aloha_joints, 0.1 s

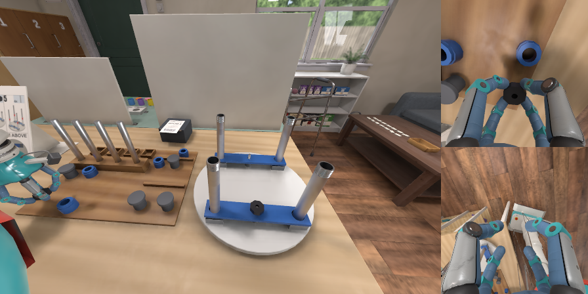R joints 57 107 -41 130 -67 91 72, 299 -401 1192, 0 0 -100, -87 49 0, 46, tips 0 -30 123, 30 0 123, 0 30 123, -30 0 123. L joints -10 104 -62 112 -114 18 -61, 107 583 842, 0 1 -100, 1 -100 -1, 28, tips 0 20 123, 20 0 123, 0 -21 123, -21 0 123. Torso joints 565. Base. Head 32 36. Camera 150 46 1175, 69 43 -59, 53 -85 0
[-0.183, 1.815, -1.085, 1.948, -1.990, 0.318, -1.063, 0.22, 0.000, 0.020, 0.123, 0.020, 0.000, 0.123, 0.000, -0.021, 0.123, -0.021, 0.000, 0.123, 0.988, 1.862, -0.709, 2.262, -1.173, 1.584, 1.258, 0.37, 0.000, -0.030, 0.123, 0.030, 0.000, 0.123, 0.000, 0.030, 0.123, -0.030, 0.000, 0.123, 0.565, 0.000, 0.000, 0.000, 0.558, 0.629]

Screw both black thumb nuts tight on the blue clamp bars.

[-0.139, 1.847, -1.011, 2.085, -2.058, 0.456, -0.856, 0.10, 0.000, 0.009, 0.118, 0.003, 0.000, 0.115, 0.000, -0.005, 0.116, -0.004, 0.000, 0.115, 0.988, 1.863, -0.709, 2.263, -1.173, 1.583, 1.258, 0.37, 0.000, -0.030, 0.123, 0.030, 0.000, 0.123, 0.000, 0.030, 0.123, -0.030, 0.000, 0.123, 0.565, 0.000, 0.000, 0.000, 0.558, 0.629]
